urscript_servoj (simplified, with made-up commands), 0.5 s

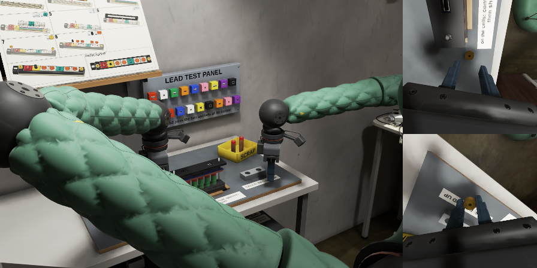R joints 105 56 -103 123 -84 85 -153, 643 -235 48, 0 0 -100, -62 78 0, 23. L joints 124 33 -125 106 114 -70 126, 746 119 100, 0 0 -100, -91 41 0, 38. Torso joints 476. Camera -71 626 656, 72 -58 -39, -64 -77 -3
right: servoj([1.8246, 0.9785, -1.7952, 2.1404, -1.4654, 1.4803, -2.6690])
right: rq_move(202)
left: servoj([2.1692, 0.5788, -2.1814, 1.8558, 1.9902, -1.2167, 2.1990])
left: rq_move(167)
set_torso([0.476])

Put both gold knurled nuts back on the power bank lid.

right: servoj([1.8253, 0.9799, -1.7950, 2.1425, -1.4657, 1.4804, -2.6683])
right: rq_move(213)
left: servoj([2.1132, 0.5793, -2.1942, 1.8710, 1.9289, -1.1651, 2.2373])
